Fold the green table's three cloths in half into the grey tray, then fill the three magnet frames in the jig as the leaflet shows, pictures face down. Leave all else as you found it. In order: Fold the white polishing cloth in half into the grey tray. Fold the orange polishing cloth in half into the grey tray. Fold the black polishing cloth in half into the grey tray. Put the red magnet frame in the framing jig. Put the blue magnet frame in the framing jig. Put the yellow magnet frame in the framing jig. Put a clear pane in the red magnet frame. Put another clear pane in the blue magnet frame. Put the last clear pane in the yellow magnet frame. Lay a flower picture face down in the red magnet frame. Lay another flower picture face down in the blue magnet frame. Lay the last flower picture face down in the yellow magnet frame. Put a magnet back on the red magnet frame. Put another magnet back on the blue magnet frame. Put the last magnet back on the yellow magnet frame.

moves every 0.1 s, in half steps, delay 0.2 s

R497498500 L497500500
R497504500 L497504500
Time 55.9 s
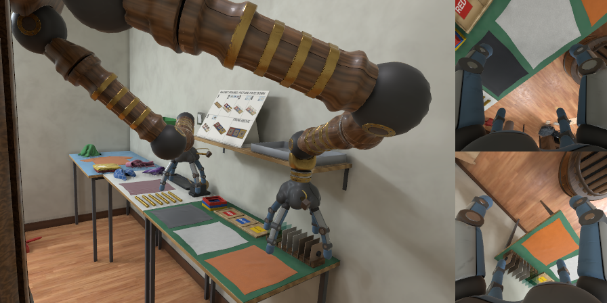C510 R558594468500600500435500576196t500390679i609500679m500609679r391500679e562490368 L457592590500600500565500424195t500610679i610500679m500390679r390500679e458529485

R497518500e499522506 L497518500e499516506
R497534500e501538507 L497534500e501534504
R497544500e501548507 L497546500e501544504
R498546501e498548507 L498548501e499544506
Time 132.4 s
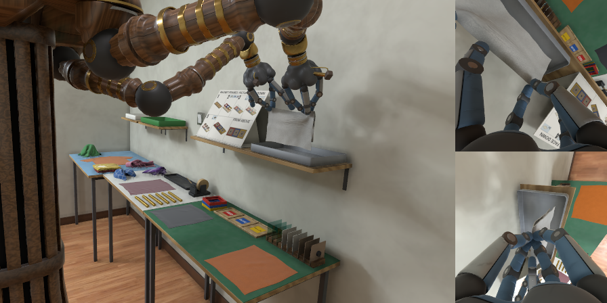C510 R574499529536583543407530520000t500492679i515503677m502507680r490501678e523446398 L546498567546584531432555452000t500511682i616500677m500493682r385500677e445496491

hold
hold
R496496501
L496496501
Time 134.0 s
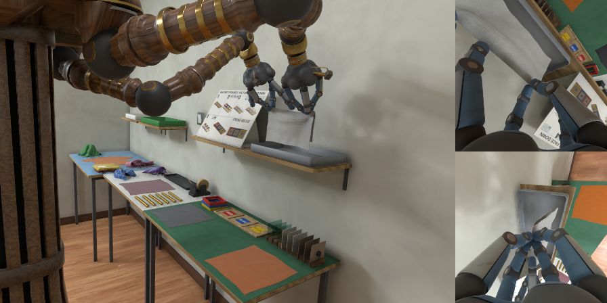C510 R574499529536583543407530520000t500492679i515503677m502507680r490501678e523446398 L546498567546583530432555452000t500511682i616500677m500493682r385500677e445496491

R496510501 L496512501
R497516500 L496516501
R498520501 L497520500
R498524501 L498524501
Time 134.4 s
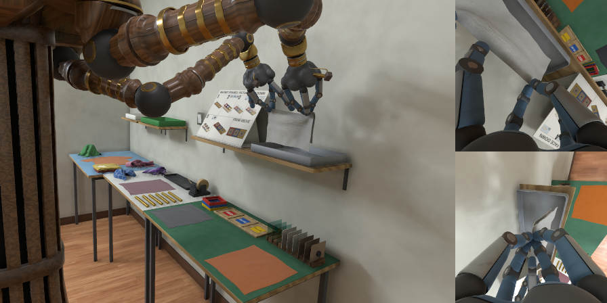C510 R574500529536583543407530520000t500492679i515503677m502507680r490501678e524447398 L546500567546583530432555452000t500511682i616500677m500493682r385500677e444498491

R497524502 L497526502
R497524502 L497524502e497508500
R497524502 L498524501
R498524501 L498524501
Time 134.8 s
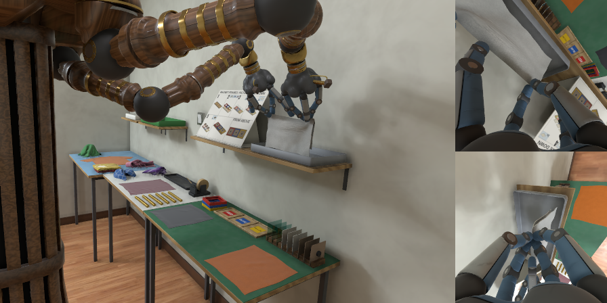C510 R574507529536583543407530519000t500492679i515503677m502507680r490501678e525451398 L546506567546583531432555452000t500511682i616500677m500493682r385500677e443502491

R500524500e504516502 L500526503
R502524503e504514502 L502524506
R505522506e505516504 L503522508
R505522509 L505522506
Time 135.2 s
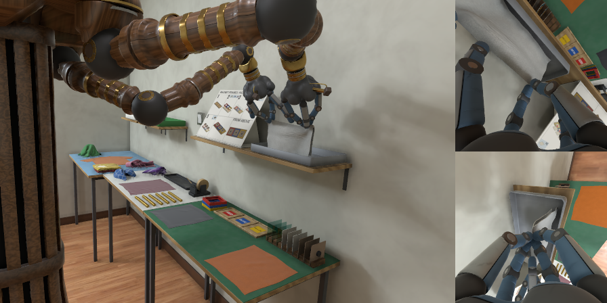C510 R575513529536583543407530520000t500492679i515503677m502507680r490501678e525454399 L547512568546583531432555452000t500511682i616500677m500493682r385500677e442505491

R506520508 L508520507
R507518509 L509520511
R510518510 L509518511
R513516510 L510516510
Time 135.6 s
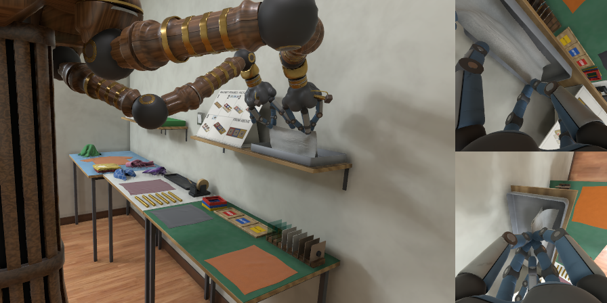C510 R577518531536583543407530520000t500492679i515503677m502507680r490501678e527457401 L549517569546584531432555452000t500511682i616500677m500493682r385500677e442507493

R513514510 L514514512
R513514513 L515514513
R514514515 L513514513
R513512513 L513512513
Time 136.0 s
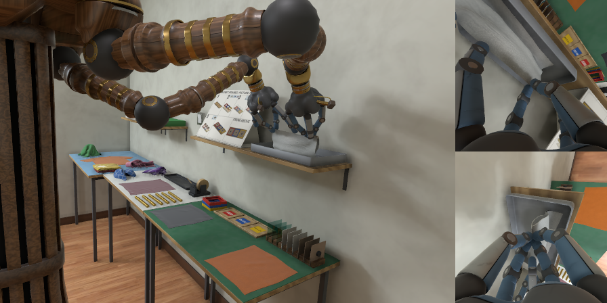C510 R581522534535583543407530519000t500492679i515503677m502507680r490501678e529460404 L553521572546584531431555452000t500511682i616500677m500493682r385500677e444508496

R514512512 L514512512
R515512513e509512518 L515512513
R514512515e508506517 L515512513
R514510512 L514512515
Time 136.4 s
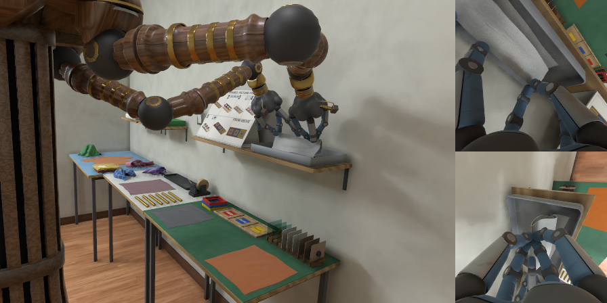C510 R585526537535583543407530519000t500492679i515503677m502507679r490501678e530462407 L557525575546584531432555452000t500511682i616500677m500493682r385500677e445508500

R513510513 L513512513
R515512513 L514510512e512488519
R514514512 L514510512
R514512512 L515510513
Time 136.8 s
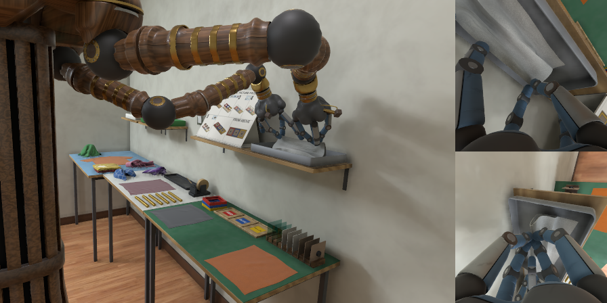C510 R589528540535583543407530519000t500492679i515503677m502507679r490501678e532464411 L561528578546584531431555452000t500511682i616500677m500493682r385500677e447507503

R514510515 L514512515
R515510513 L513512513
R513512513 L513512513
R513514513 L514514512
